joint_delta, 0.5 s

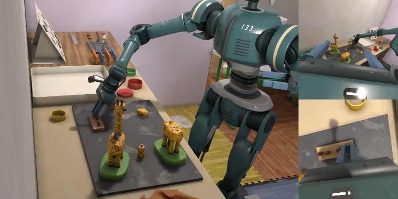R joints 59 46 -81 83 -135 63 67, 572 -310 47, 41 -16 -90, -35 -94 1, 14. L joints -16 33 57 134 -56 79 -45, 299 296 403, 56 -83 -7, -83 -54 -13, 110. Torso joints 463. Base. Camera 1291 849 845, -59 -66 -46, -78 63 9

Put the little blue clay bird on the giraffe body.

R543532517608539552443486 B500500500
